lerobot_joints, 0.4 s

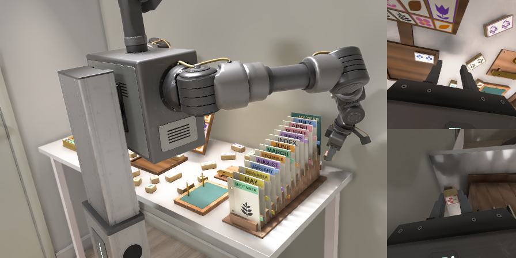R joints 92 28 -125 69 -37 25 33, 653 -229 884, 10 39 -92, -94 -27 -22, 30. L joints 96 39 -117 130 -68 -7 7, 374 254 904, -7 -1 -100, 15 -99 0, 44. Torso joints 775. Base. Camera -401 -918 1452, 52 78 -33, 81 -58 -11
{"right_j1.pos": 92.1, "right_j2.pos": 27.8, "right_j3.pos": -124.8, "right_j4.pos": 68.7, "right_j5.pos": -36.6, "right_j6.pos": 24.6, "right_j7.pos": 33.0, "right_grip.pos": 27, "left_j1.pos": 95.9, "left_j2.pos": 38.5, "left_j3.pos": -117.5, "left_j4.pos": 129.9, "left_j5.pos": -67.8, "left_j6.pos": -7.2, "left_j7.pos": 6.8, "left_grip.pos": 40, "t1.pos": 774.5, "forward.pos": 0.0, "left.pos": 0.0, "turn_left.pos": 0.0}

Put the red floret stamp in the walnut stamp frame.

{"right_j1.pos": 97.8, "right_j2.pos": 29.1, "right_j3.pos": -124.2, "right_j4.pos": 72.6, "right_j5.pos": -40.1, "right_j6.pos": 26.0, "right_j7.pos": 34.7, "right_grip.pos": 20, "left_j1.pos": 92.9, "left_j2.pos": 20.1, "left_j3.pos": -113.6, "left_j4.pos": 114.0, "left_j5.pos": -67.5, "left_j6.pos": -4.1, "left_j7.pos": 8.5, "left_grip.pos": 40, "t1.pos": 776.9, "forward.pos": 0.1, "left.pos": 0.0, "turn_left.pos": 0.0}
